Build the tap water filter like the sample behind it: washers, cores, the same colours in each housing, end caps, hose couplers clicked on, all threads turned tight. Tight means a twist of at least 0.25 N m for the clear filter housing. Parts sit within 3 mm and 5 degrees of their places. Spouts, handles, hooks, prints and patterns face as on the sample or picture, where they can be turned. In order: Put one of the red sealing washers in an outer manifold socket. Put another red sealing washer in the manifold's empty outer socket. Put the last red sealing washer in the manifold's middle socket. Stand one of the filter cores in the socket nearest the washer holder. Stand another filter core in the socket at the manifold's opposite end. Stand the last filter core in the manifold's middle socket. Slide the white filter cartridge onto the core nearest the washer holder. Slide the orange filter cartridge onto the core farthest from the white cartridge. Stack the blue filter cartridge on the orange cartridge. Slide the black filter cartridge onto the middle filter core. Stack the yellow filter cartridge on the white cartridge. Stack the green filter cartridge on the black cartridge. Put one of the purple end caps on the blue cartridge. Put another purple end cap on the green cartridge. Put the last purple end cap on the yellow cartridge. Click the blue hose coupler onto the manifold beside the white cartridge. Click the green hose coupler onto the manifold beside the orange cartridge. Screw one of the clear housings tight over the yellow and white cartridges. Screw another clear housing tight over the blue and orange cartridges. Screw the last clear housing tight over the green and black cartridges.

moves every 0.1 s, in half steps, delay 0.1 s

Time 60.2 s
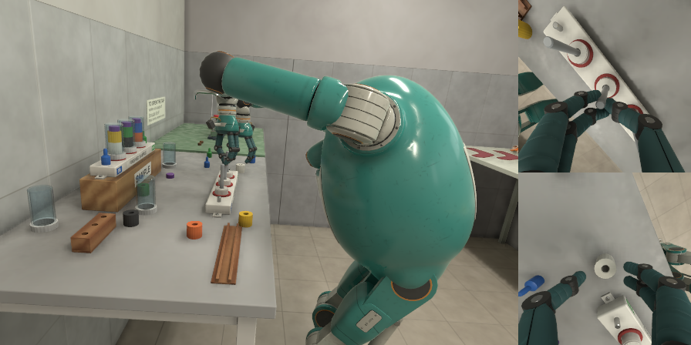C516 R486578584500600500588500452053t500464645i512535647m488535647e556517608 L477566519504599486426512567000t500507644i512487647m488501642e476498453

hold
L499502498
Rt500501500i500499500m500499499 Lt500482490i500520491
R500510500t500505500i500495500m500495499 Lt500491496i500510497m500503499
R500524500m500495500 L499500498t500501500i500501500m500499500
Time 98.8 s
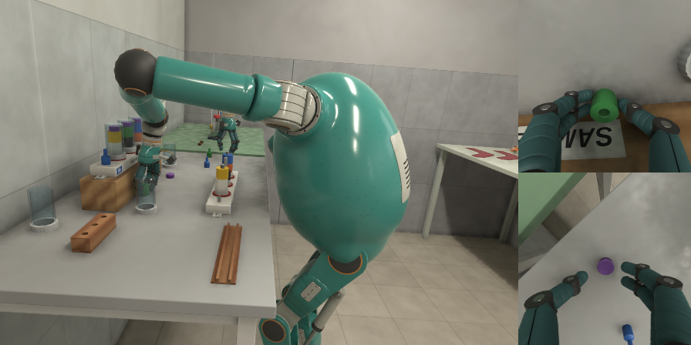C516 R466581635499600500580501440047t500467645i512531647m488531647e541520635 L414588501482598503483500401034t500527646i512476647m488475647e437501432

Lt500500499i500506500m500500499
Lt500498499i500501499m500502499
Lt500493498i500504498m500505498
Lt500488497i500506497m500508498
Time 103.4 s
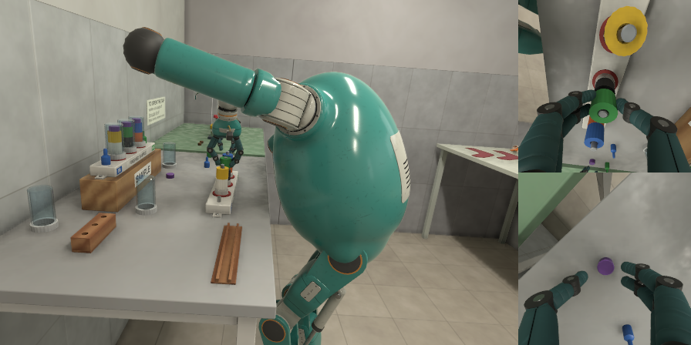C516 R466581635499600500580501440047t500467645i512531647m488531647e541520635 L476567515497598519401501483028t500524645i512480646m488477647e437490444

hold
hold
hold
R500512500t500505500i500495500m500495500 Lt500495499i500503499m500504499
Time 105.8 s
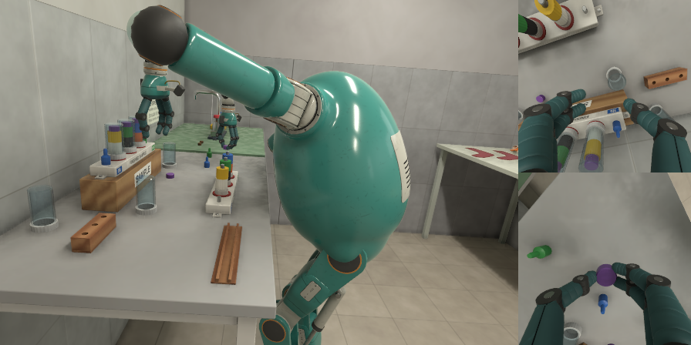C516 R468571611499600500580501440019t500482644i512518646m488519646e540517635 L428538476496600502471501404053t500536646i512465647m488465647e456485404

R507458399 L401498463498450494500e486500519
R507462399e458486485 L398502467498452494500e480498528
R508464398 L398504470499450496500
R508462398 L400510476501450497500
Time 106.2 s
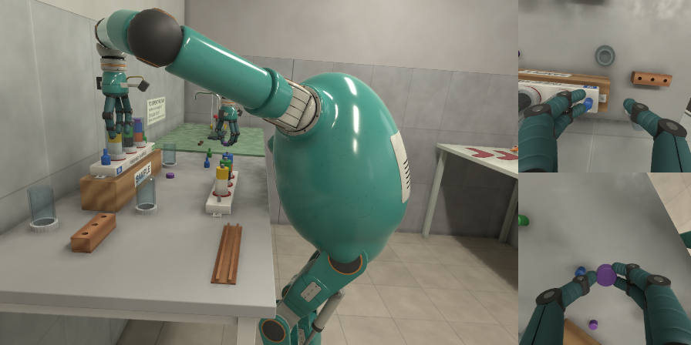C516 R470563589499600500580501440019t500482644i512518646m488519646e532514632 L407537468502600501509501400053t500536646i512465647m488465647e453486408

R507466396 L398518482499450496500
R507470396 L405526487499450496500
R507472396 L419534494501452497500
R509474395 L442538507502462499500
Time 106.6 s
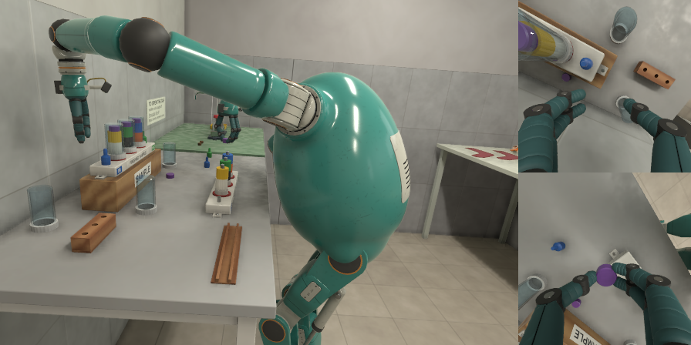C516 R471557570499600500580501440019t500482644i512518646m488519646e520511625 L388541464505600503541500409053t500536646i512465647m488465647e446488418

R509476395 L467534522502474499500
R508484401 L480526542503486501500
R509492412 L485520561
R506504438 L485522578
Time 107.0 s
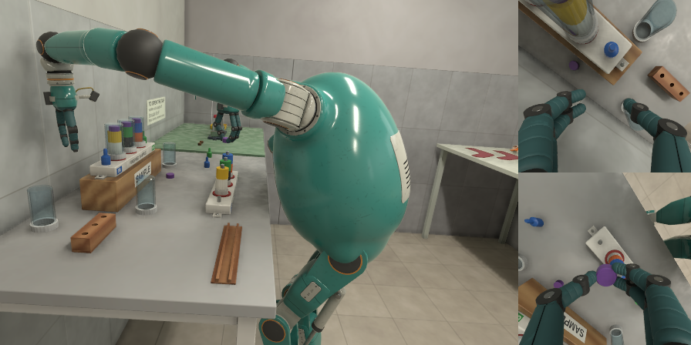C516 R474552545499600500580501440019t500482644i512518646m488519646e506508613 L379548470506600506560501420053t500536646i512465647m488465647e440492427

R503514464 L483528586
R500512483 L481540587
L483548579
R500500500 L486556562
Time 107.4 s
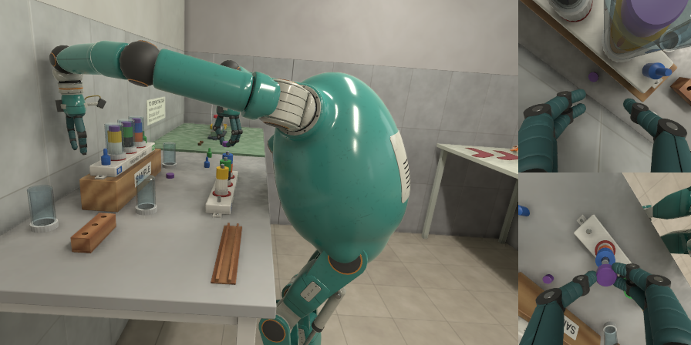C516 R474553538499600500580501440019t500482644i512518646m488519646e501509606 L375555488506600505559501419053t500536646i512465647m488465647e436496442

L491560544
L494550523
L498536508
L499518503
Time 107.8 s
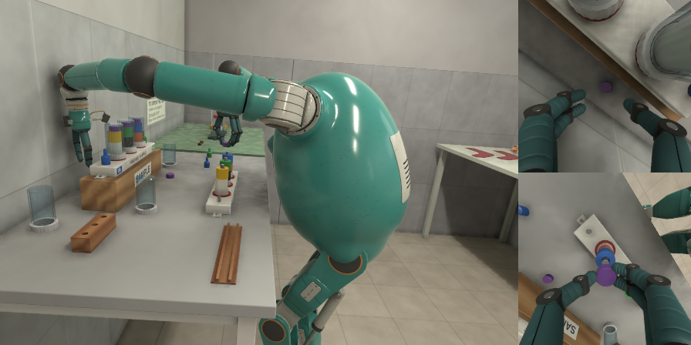C516 R474553538499600500580500440019t500482644i512518646m488519646e501509606 L373566496506600505559501420053t500536646i512465647m488465647e434504453

hold
hold
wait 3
L501498497
hold
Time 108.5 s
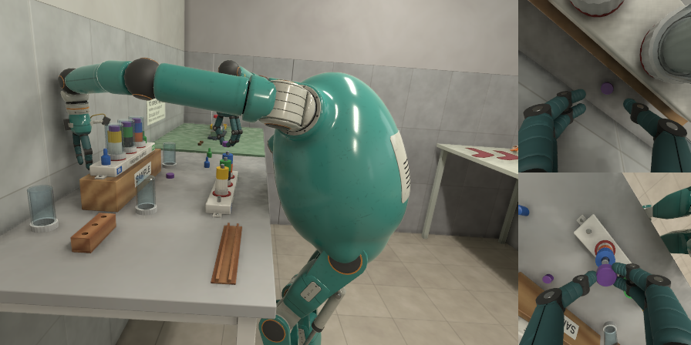C516 R474553538499600500580500440019t500482644i512518646m488519646e501509606 L373568496506600506559501419053t500536646i512465647m488465647e433505453

hold
hold
R500502500
R501506502499500498500
R503510505
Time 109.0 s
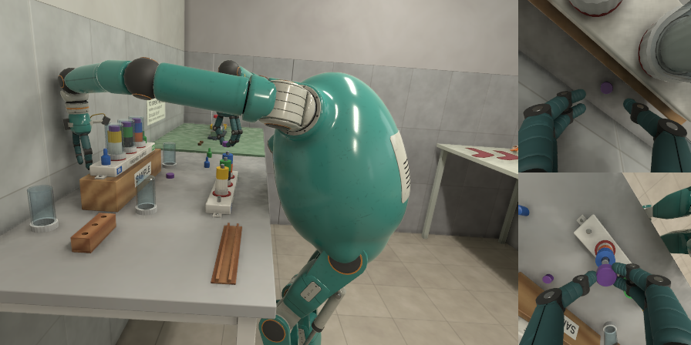C516 R474553538499600500580500440019t500482644i512518646m488519646e501509606 L373568496506600506559501419053t500536646i512465647m488465647e433504453

R502512506499500498500
R503512505497500499500
R503510505497500499500
R502508506499500498500
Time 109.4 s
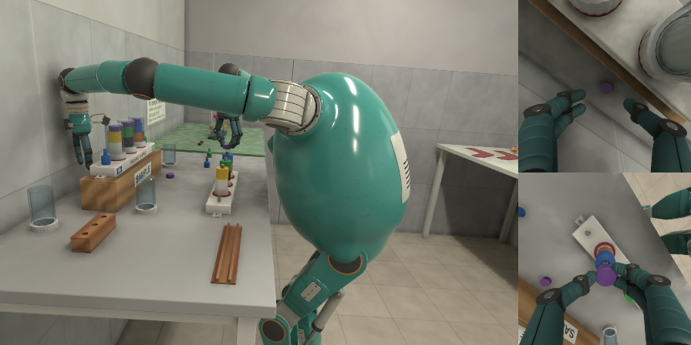C516 R475556539501600499580499440019t500482644i512518646m488519646e502511608 L374568496506600506559501419053t500536646i512465647m488465647e433504453

R501510504499500498500
R501512502
R500512500
R500512500
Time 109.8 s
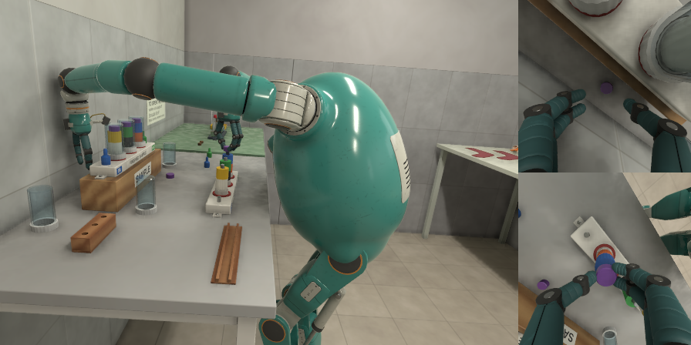C516 R475558540501600498580497440019t500482644i512518646m488519646e503512609 L374568496506600506559501419053t500536646i512465647m488465647e433505453

R503512501
R503512501t500523490m500479491
R503512501
R501514502
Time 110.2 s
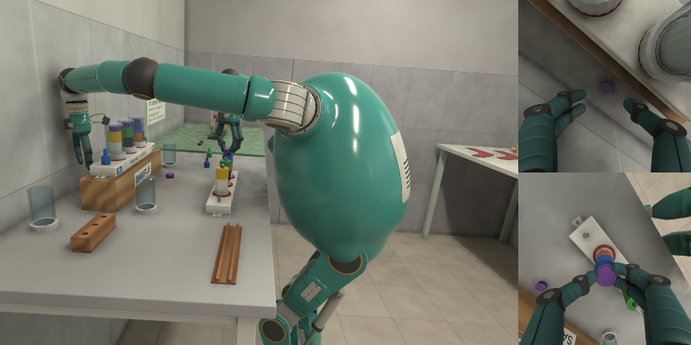C516 R475560540501600498580498440019t500482644i512518646m488519646e503514609 L374568496506600506559501419053t500536646i512465647m488465647e433504453

R501516502
R500518500
R500518500
R500524500
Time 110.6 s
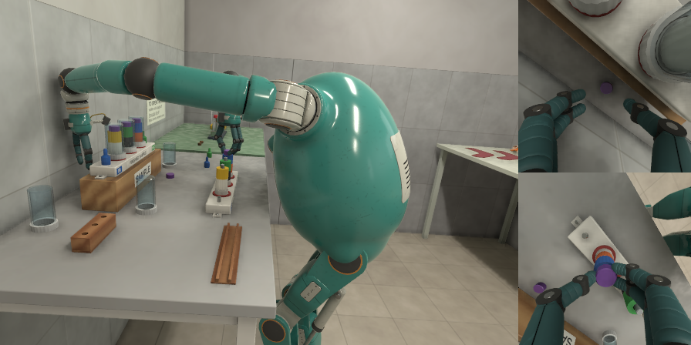C516 R476562540501600497580498440019t500481645i512517645m488518646e503515609 L374568496506600506559501419053t500536646i512465647m488465647e433504453

R498500501t500525488m500481493
hold
hold
hold
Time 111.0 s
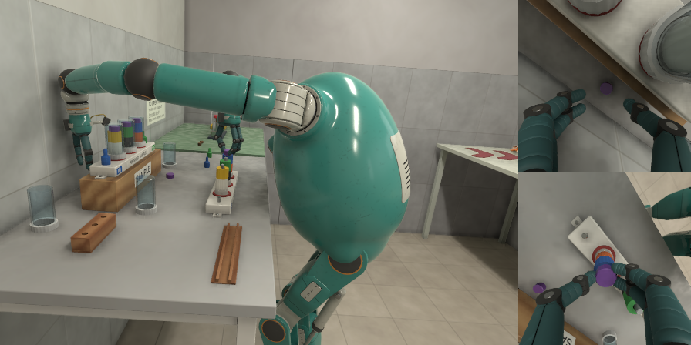C516 R475562540502600497580497440019t500481645i512517645m488518646e503515609 L374568496506600505559501419053t500536646i512465647m488465647e433505453

hold
hold
L494510502
L489520502
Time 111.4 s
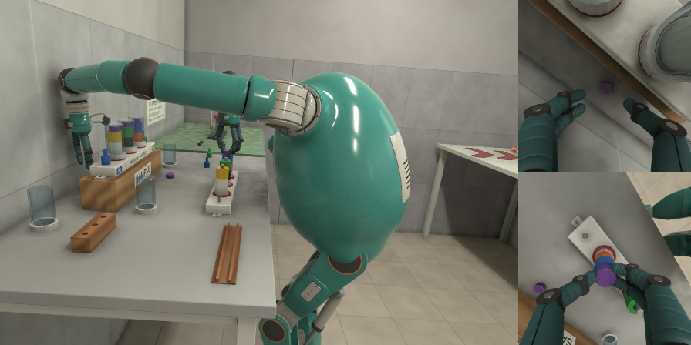C516 R475562540501600498580497440019t500481645i512517645m488518646e503515609 L374568496506600506559501419053t500536646i512465647m488465647e433504453

L492530503
L497538499
L500544500
L500540500
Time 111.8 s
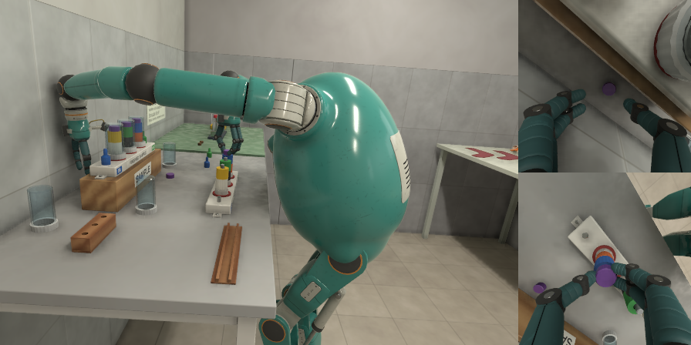C516 R475561540501600498580497440019t500481645i512517645m488518646e503515609 L372574496506600506559501419053t500536646i512465647m488465647e433508455

L500524500
hold
hold
hold
L500506500
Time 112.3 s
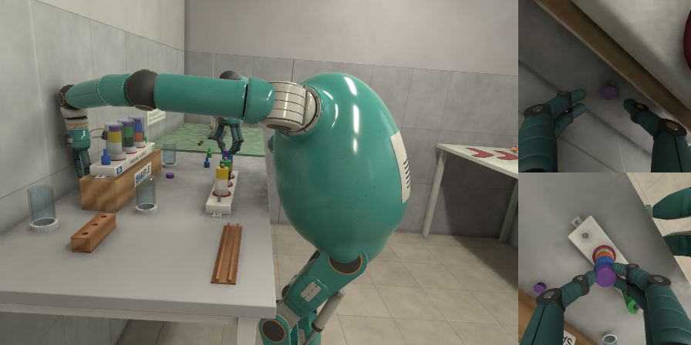C516 R475561540501600498580497440019t500481645i512517645m488518646e503514609 L372579496506600506559501419053t500536646i512465647m488465647e433511456

L500510500
L500512500
L500512500
L500512500
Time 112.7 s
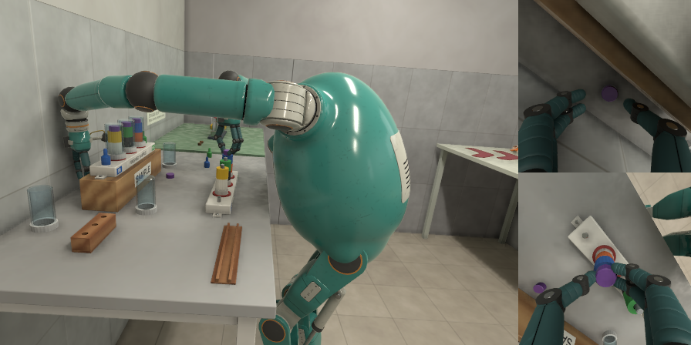C516 R475561540501600498580497440019t500481645i512517645m488518646e503515609 L372581496506600506559501420053t500536646i512465647m488465647e433512456

L500512500
L500512500
L500512500
L500512500
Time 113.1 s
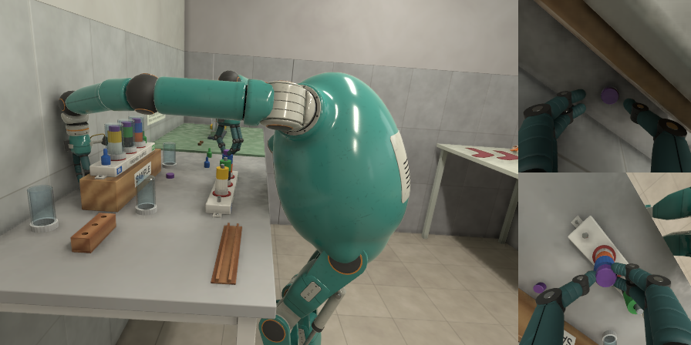C516 R475561540501600498580497440019t500481645i512517645m488518646e503515609 L372583496506600506559501420053t500536646i512465647m488465647e433513456

Rt500524489m500480492 L500512500
L500512500
L500512500
L500512500
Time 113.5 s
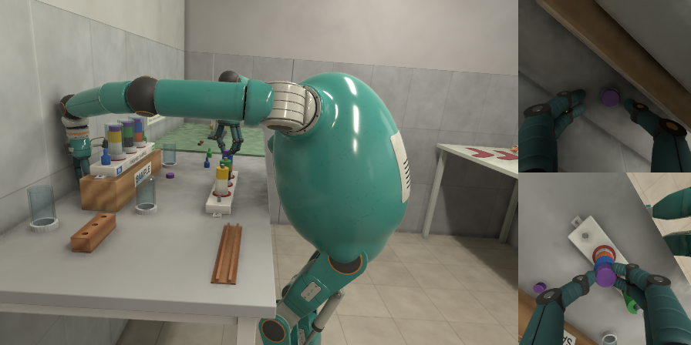C516 R475561540501600498580497440019t500481645i512517645m488518646e503515609 L372586496506600506559501420053t500536646i512465647m488465647e433515456

L500512500
L500510500
L500510500
hold
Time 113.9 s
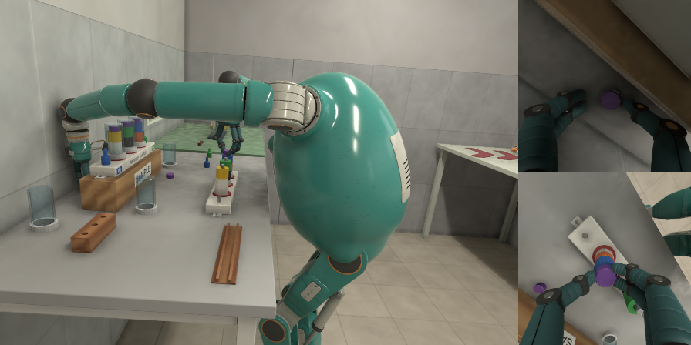C516 R475561540501600498580497440019t500481645i512517645m488518646e503515609 L372588496506600506559501420053t500536646i512465647m488465647e433516457

hold
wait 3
L498502501
hold
hold
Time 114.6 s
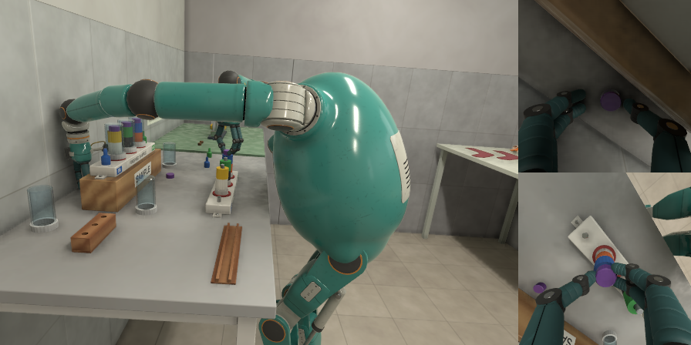C516 R475561540501600498580497440019t500481645i512517645m488518646e503515609 L372589496505600506559501420053t500536646i512465647m488465647e433517457

hold
Rt500512496i500490497m500489497 Lt500495500i500505500m500505500
R501500502t500501500i500499500m500499500
R501496502t500499500i500501500m500501500 Lt500495500i500505500m500506500
R500494500t500498500i500503500m500503500 Lt500494500i500505500m500506500
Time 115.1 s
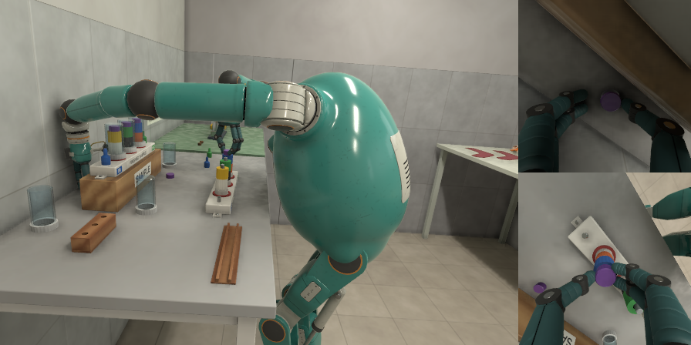C516 R476561540501600498580497440022t500479645i512518646m488519646e503514609 L372589496506600506559501420046t500532646i512469647m488469647e433517457

R500484500t500497500i500503500m500504500 Lt500494500i500505500m500506500
R498470504t500492500i500508500m500508500 Lt500494500i500505500m500506500
R491458523t500490499i500511500m500509500 Lt500494500i500505500m500506500
R482454546t500492500 Lt500494500i500505500m500506500
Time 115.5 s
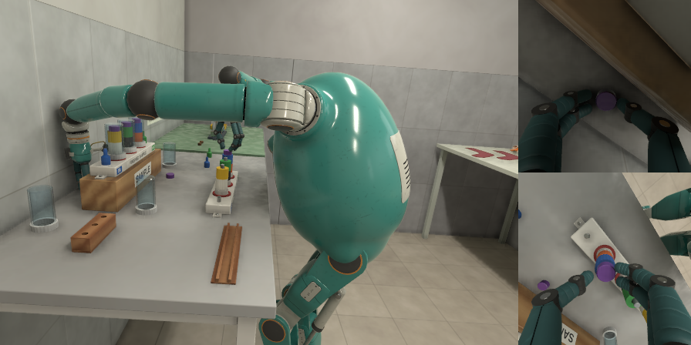C516 R476558540501600498580498440030t500476646i512522646m488524646e503512609 L372589496506600506559501420035t500526646i512474647m488475647e433517457

R474468573m500504500 Lt500494500i500505500m500506500
R466486593503500501500e545480545 Lt500494500i500505500m500506500
R463502602e549476544 Lt500499500i500501500m500506500
R461510603502500503500m500501500e546490539 L500498500m500506499
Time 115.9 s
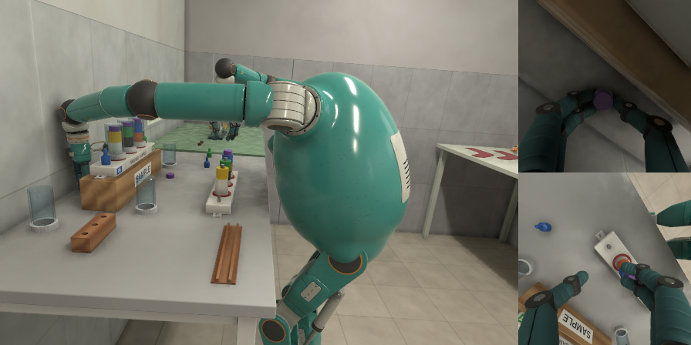C516 R469551557501600498580498440046t500468645i512531646m488531646e510508616 L372589496506600506559501420023t500520646i512478647m488482647e433517457

R465518596e538506532 L500484500t500494498i500505499m500504499
R471522582 L500466500t500483493i500512496m500509496
R478516561503500501500i500500501 L498438501t500477490i500516494m500513494
R488514537503500501500 L500420500t500479491i500516494
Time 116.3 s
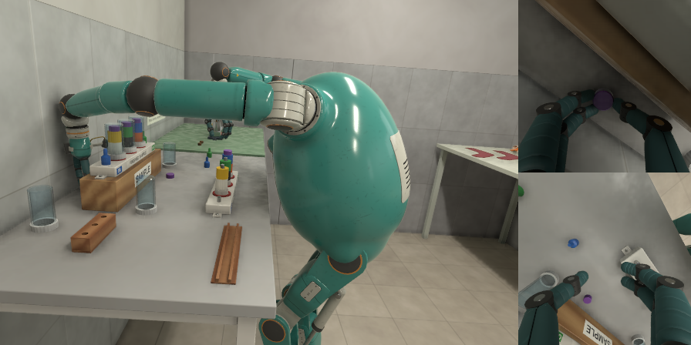C516 R462554577500600499580499440046t500468645i512531646m488531646e518508623 L372584496505600506559501420019t500518645i512478647m488485646e433515457

R495506518 L502404489t500482492i500517494
L505402475i500518494
L511412452
L517424433499500498500
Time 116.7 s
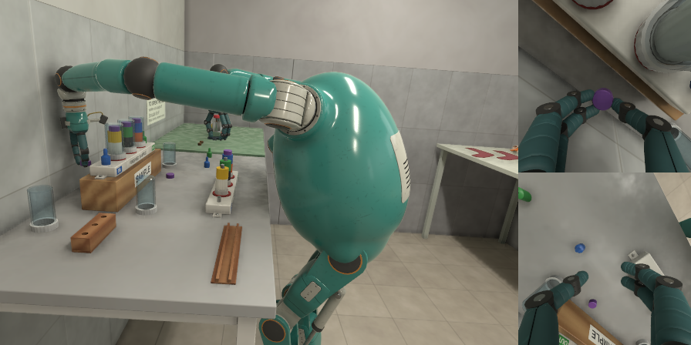C516 R461556580500600500580500440046t500468645i512531647m488531646e520508624 L372566494505600506559501420018t500517645i512478647m488486646e434504452

L521436416
L523446412
L522458415
L521466423
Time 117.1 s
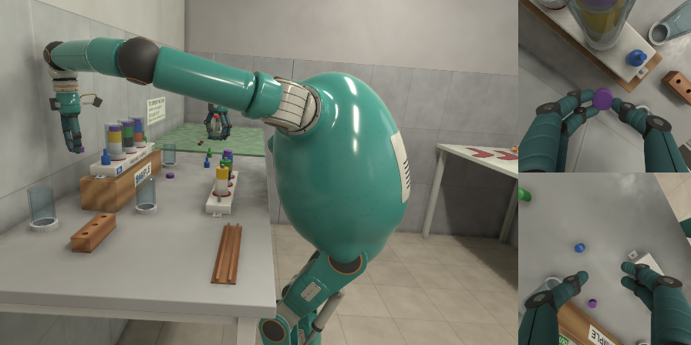C516 R461556580500600500580500440046t500468645i512531647m488531646e520508624 L377551475505600505559501419018t500517645i512478647m488486646e437495435

L521466442500508500500
L527462465500520500500
L550464488499534498500
L573468504499542498500
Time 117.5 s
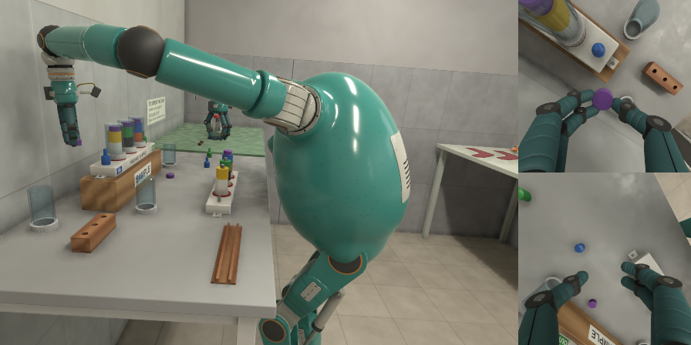C516 R461556580500600500580500440046t500468645i512531647m488531646e520508624 L383543464506600505551501414018t500517645i512478647m488486646e442491423

L589476515499546498500
L598484521501546497500t500480491i500520492m500513495
L603492527501546497500t500477489i500522491m500515494e527486465
R498500501 L602496533502546499500t500475488i500524490m500517493
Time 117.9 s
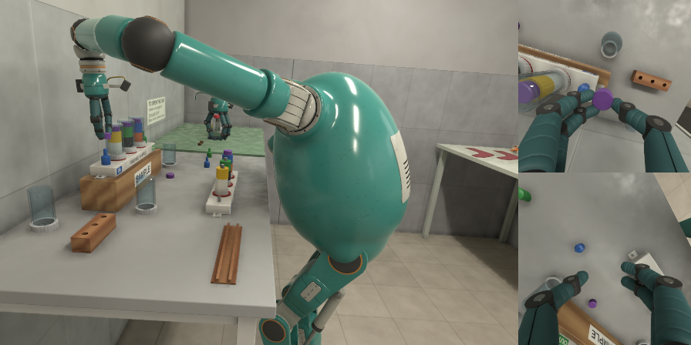C516 R461556580500600500580500440046t500468645i512531647m488531646e520508624 L403539467507600502519500402018t500517645i512478647m488486646e449488413

L601498538502548499500
L600502541499548498500
L598504545499546498500
L594508550501546497500
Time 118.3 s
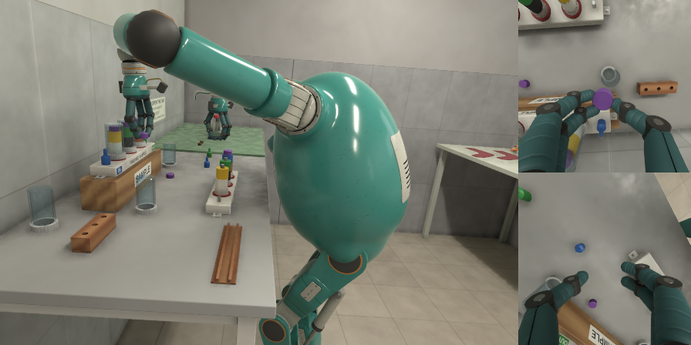C516 R461556580500600500580500440046t500468645i512531647m488531646e520508624 L425539476507600499484500401017t500517645i512478647m488486646e452486409

L592510554501546497500
L588512556501546497500t500478489i500522491m500514494e483486536
L586514560502546499500t500480491i500520492m500512495
L584514564502546499500t500479491i500521492m500513495
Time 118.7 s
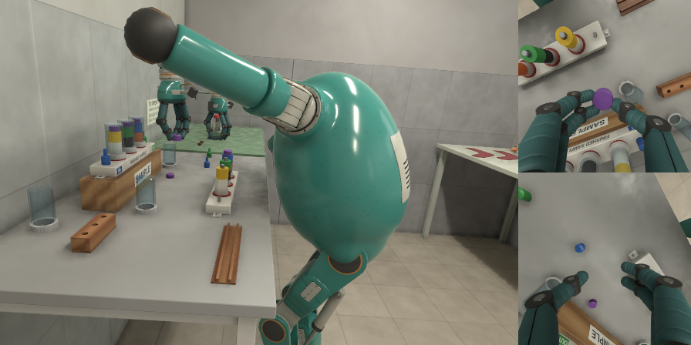C516 R461556580500600500580500440046t500468645i512531647m488531646e520508624 L444541487507600496451500413017t500517645i512478647m488486646e450484414

L582516568502546499500t500483493i500518493m500510496
L578520570499548498500
L574522573499548498500
L569524574502546499500e477496602
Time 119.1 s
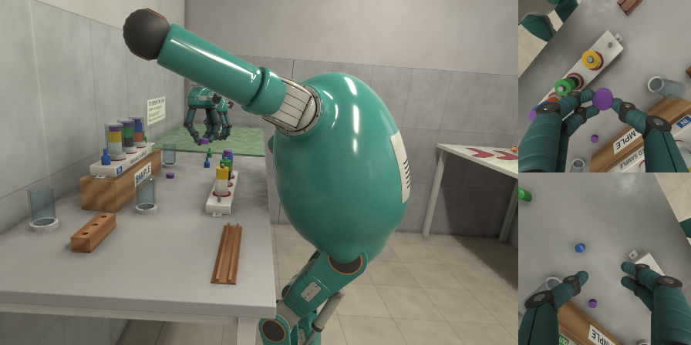C516 R461556580500600500580500440046t500468645i512531647m488531646e520508624 L462545502505600493424499435018t500517645i512478647m488486646e443483430

L561528572502546499500e483498603
L551530565502544499500
L534530547502536499500
L520526525502526499500
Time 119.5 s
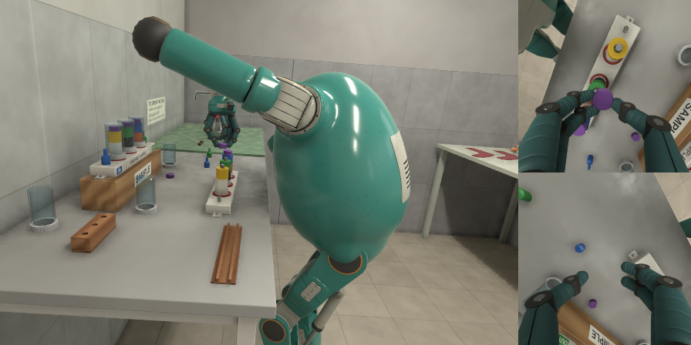C516 R461556580500600500580500440046t500468645i512531647m488531646e520508624 L473551515503600492408500460018t500517645i512478647m488486646e439483452

L507516510502514499500
L502506503
hold
hold
hold
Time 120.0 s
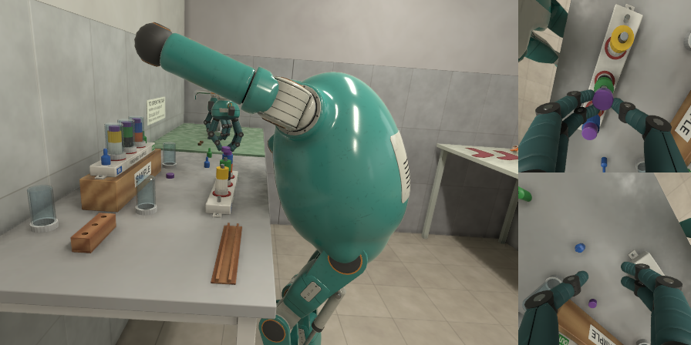C516 R461556580500600500580500440046t500468645i512531647m488531646e520508624 L475554519503600493404501472018t500517645i512478647m488486646e438485458

L498504497
L499508496501500497500
L501510494499500496500
L500510493499500496500
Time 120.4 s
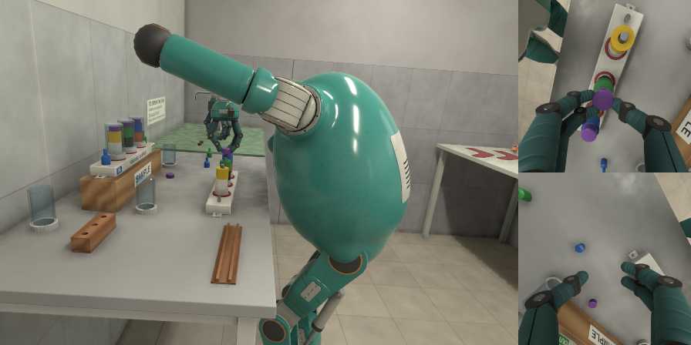C516 R461556580500600500580500440046t500468645i512531647m488531646e520508624 L475555518504600493404502472018t500517645i512478647m488486646e438486457

L500510493501500494500
L501510494501500494500
L501510494499500496500
L501512497
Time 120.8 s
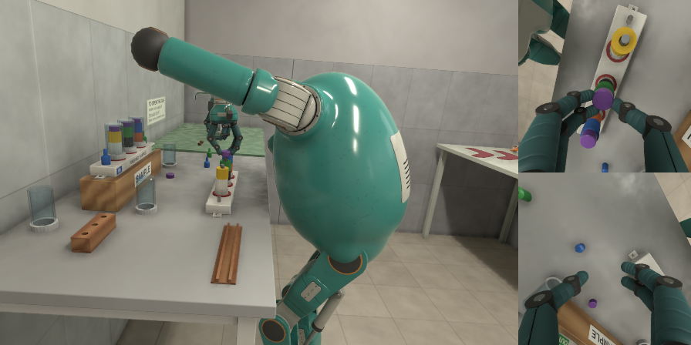C516 R461556580500600500580500440046t500468645i512531647m488531646e520508624 L475558517508599493404506472018t500517645i512478647m488486646e437488455

L500512500
L498512501
L498510504t500481492i500520493m500511496
L497512507t500479491i500521492m500513496
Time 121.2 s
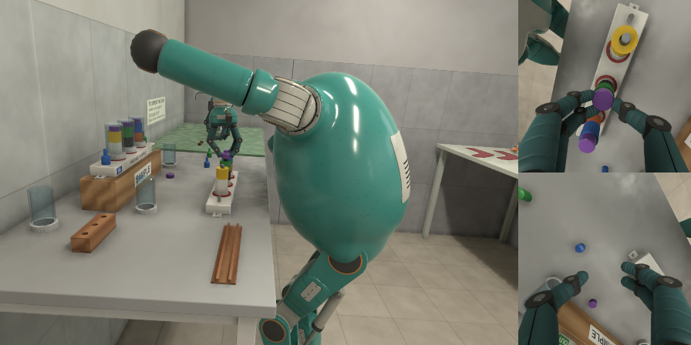C516 R461556580500600500580500440046t500468645i512531647m488531646e520508624 L475559517508599493404506472018t500517645i512479646m488486646e437489455

L498516504t500476489i500523491m500514495
L498520501t500475488i500524490m500514495
L500520500i500526489m500508497
L500514500t500482491i500529488m500495502
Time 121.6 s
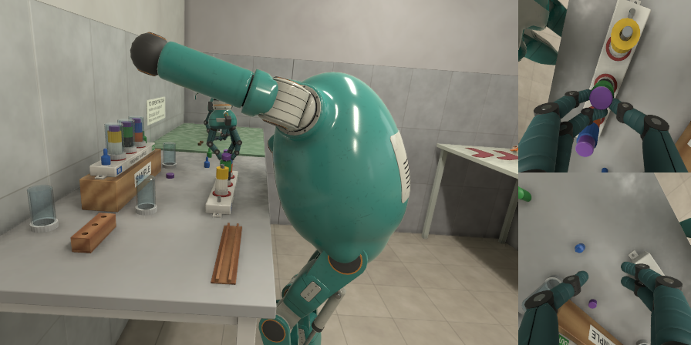C516 R461556580500600500580500440046t500468645i512531647m488531646e520509624 L475562518508599493404506472009t500513644i512475647m488499641e436491456

L502514499t500482491i500533487m500493504
L502516499t500481491i500534486m500495503
L502520499t500482491i500532487
L500500500500500500500t500481490i500527491m500506497
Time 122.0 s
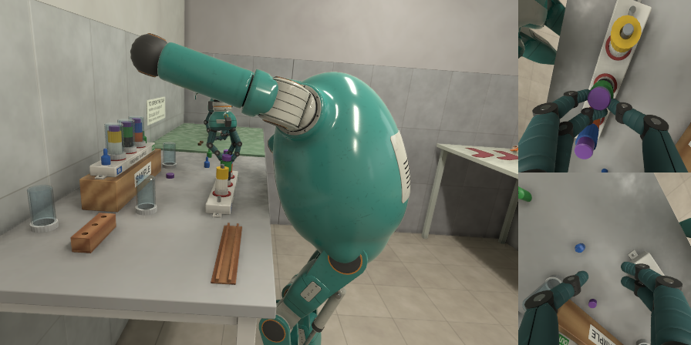C516 R461556580500600500580500440046t500468645i512531647m488531646e520508624 L475563518508599493404505472009t500511643i512474647m488497642e436491456

hold
hold
Li500528490m500501499
hold
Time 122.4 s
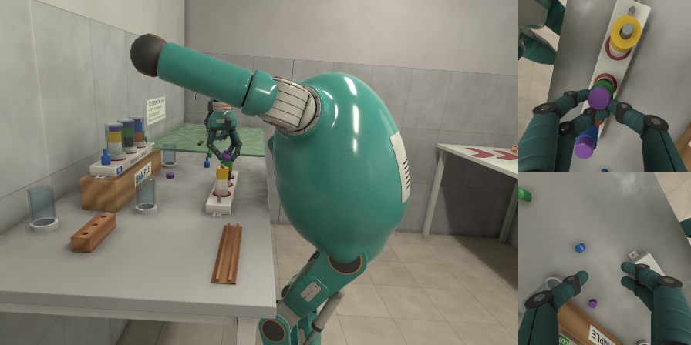C516 R461556580500600500580500440046t500468645i512531647m488531646e520509624 L475563518508599493404506472007t500511643i512473648m488501640e436491456

Lm500499500
L502502499t500478487i500531488m500501499
L502506499t500473483i500536485m500506497
L502510499t500472483
L502514499501500497500i500537484m500509495
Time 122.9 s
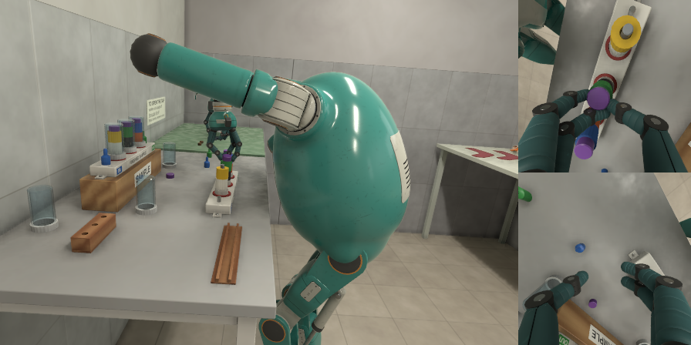C516 R461556580500600500580500440046t500468645i512531647m488531646e520508624 L475563518508599493404505472006t500510642i512473648m488502639e436491456

L504518499
L504522499
L506526498
L500500500500500500500
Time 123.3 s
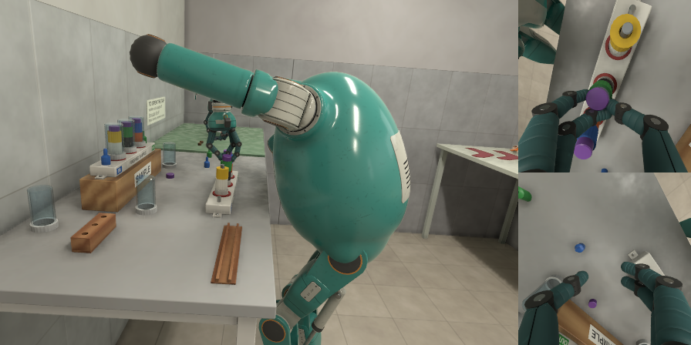C516 R461556580500600500580500440046t500468645i512531647m488531646e520508624 L474563518508599494404506472004t500510642i512472647m488504639e436492456

L503500501
hold
hold
L502502499
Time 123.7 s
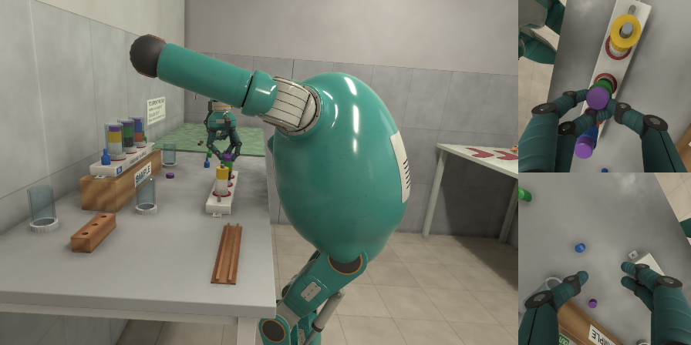C516 R461556580500600500580500440046t500468645i512531647m488531646e520509624 L474563518508599494404506472004t500509642i512472648m488504639e436492456

hold
Lt500472482i500539484m500507496
L504506499t500471481i500540483m500508495
L504510499499500498500m500509495
L504516499i500541483
L506520498
L506524498
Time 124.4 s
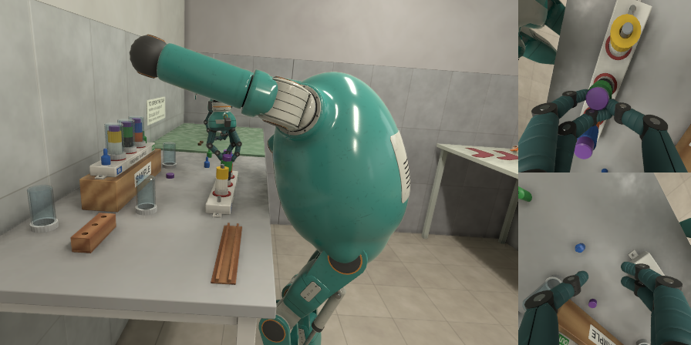C516 R461556580500600500580500440046t500468645i512531647m488531646e520508624 L474563518508599494404506472004t500509642i512472647m488504639e436492456

L505528497
L507534496
L508538497
L500500500
